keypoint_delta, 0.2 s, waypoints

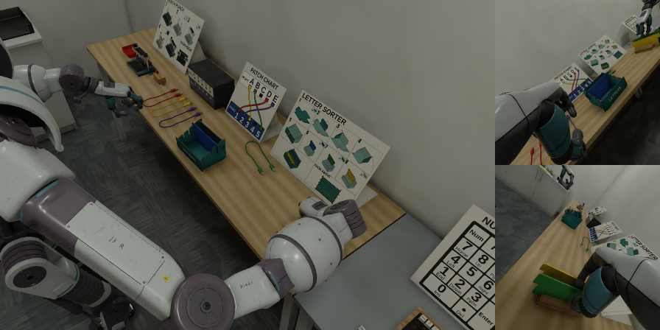R 203 954 678, 8 99 13, -40 -9 91, 12, tips 22 35 153, 24 80 155, 9 55 93. L -469 890 1198, 30 95 8, -92 31 -23, 16, tips 24 -32 133, 25 -84 135, 9 -54 93. Base. Camera 1052, 0 70 71, 100 0 0

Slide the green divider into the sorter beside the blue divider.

R499499500498500507504501493t499505500i500493500m500500500 L501500501494502497503500500t500500501i500500500m500500500 B501500500
